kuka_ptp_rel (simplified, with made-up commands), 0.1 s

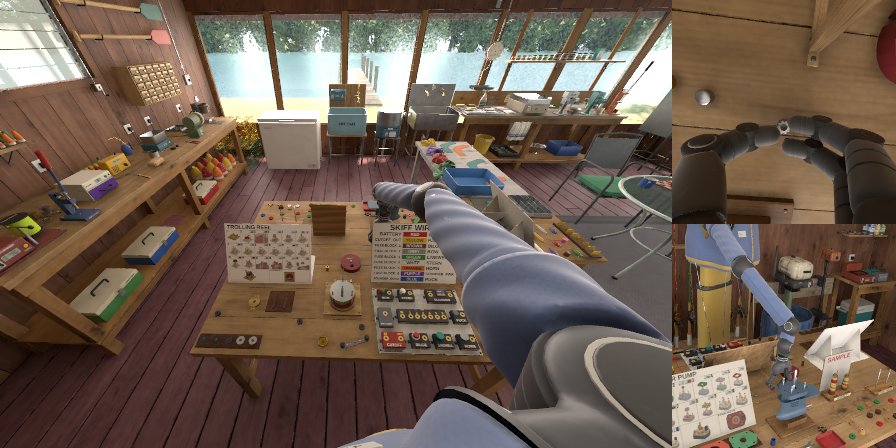R joints 75 32 -118 29 -61 25 27, 907 -617 24, -5 3 -100, 36 93 1, 5, tips 0 -16 159, 15 14 161, -15 9 159. Torso joints 923. Base. Camera 137 -43 937, 72 -28 -64, -37 -93 0

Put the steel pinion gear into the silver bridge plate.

PTP_REL {A1 0.05, A2 -1.62, A3 -1.09, A4 -1.99, A5 -0.13, A6 1.54, A7 -0.60}
GRIP(0.0)
SET_base({forward 0.0, left 0.0, turn_left -0.05})
